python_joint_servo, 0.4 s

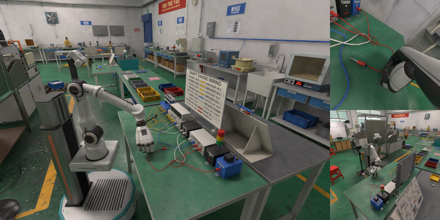R joints 4 -12 130 -59 60 81, 490 -137 823, 10 3 -99, 28 -96 0, 0, tips 25 57 155, 27 74 157, 10 64 89, -14 61 79, -31 59 72. Torso joints 295. Base. Camera 575 -1025 1554, 1 91 -42, 100 -1 0
arm.servo_j([0.068, -0.203, 2.265, -1.033, 1.044, 1.407])
arm.gripper.move(0.000)
arm.move_thumb(0.025, 0.057, 0.155)
arm.move_index(0.027, 0.074, 0.157)
arm.move_middle(0.010, 0.064, 0.089)
arm.move_ring(-0.014, 0.061, 0.079)
arm.move_little(-0.031, 0.059, 0.072)
torso.move(0.295)
base.move(0.000, 0.000, 0.000)

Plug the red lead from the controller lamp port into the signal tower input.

arm.servo_j([0.083, -0.226, 2.286, -1.032, 1.030, 1.388])
arm.move_thumb(0.026, 0.069, 0.148)
arm.move_index(0.030, 0.061, 0.149)
arm.move_ring(-0.015, 0.061, 0.079)
arm.move_little(-0.030, 0.058, 0.073)
